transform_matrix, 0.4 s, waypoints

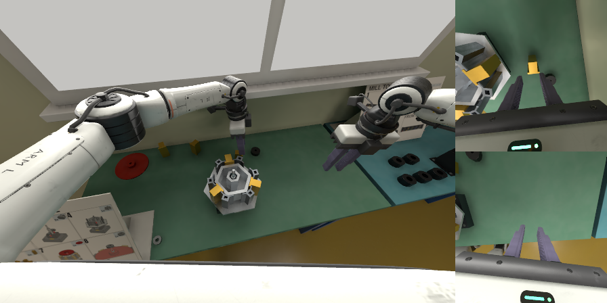R 423 -346 177, 0 0 -100, 0 -100 0, 31. L 551 -53 118, -2 -17 -99, 100 -6 -1, 42. Base. Head 1 52. Camera 145 1 605, 62 1 -79, 2 -100 0
right matrix: 1.000 0.001 -0.001 0.423 0.001 -1.000 -0.004 -0.346 -0.001 0.004 -1.000 0.177; gripper: 0.031
left matrix: 0.061 0.998 -0.018 0.551 0.984 -0.063 -0.169 -0.053 -0.169 -0.007 -0.986 0.118; gripper: 0.042
base: 0.000 0.000 0.000
head: 0.016 0.907

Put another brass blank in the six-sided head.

right matrix: 1.000 0.001 -0.002 0.423 0.001 -1.000 -0.003 -0.345 -0.002 0.003 -1.000 0.177
left matrix: 0.097 0.995 -0.019 0.558 0.980 -0.099 -0.171 -0.055 -0.172 -0.002 -0.985 0.102
